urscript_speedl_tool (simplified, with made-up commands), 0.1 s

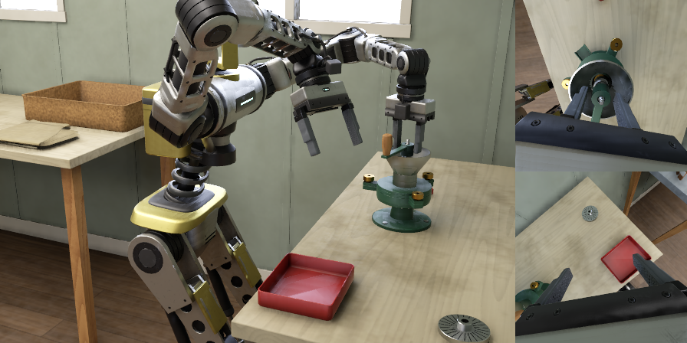R 156 334 1157, 32 86 -39, -78 0 -63, 110. L 374 422 1447, 3 100 3, 72 0 -69, 47. Base. Camera 1425, 0 32 95, 100 0 0

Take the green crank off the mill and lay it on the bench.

right: speedl(in_tool([0.000, 0.000, 0.000, 0.00, 0.00, 0.00]), a=5)
right: rq_move(0)
left: speedl(in_tool([0.002, 0.001, 0.005, 0.00, 0.00, 0.00]), a=5)
left: rq_move(211)
set_base([0.000, 0.000, 0.00])
